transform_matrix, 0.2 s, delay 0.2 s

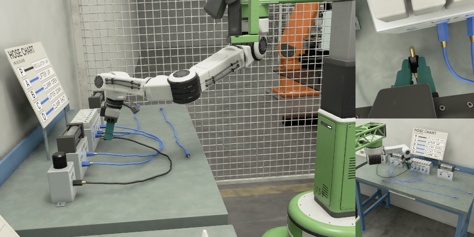R 895 -38 59, 26 -2 -97, -7 -100 1, 14. Base. Camera 778 1366 503, -11 -96 -27, -99 13 -4
matrix: 0.964 -0.070 0.258 0.895 -0.066 -0.998 -0.024 -0.038 0.259 0.006 -0.966 0.059; gripper: 0.014
base: 0.000 0.000 0.000

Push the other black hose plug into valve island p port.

matrix: 0.963 -0.053 0.264 0.900 -0.049 -0.999 -0.022 -0.038 0.265 0.008 -0.964 0.053; gripper: 0.000
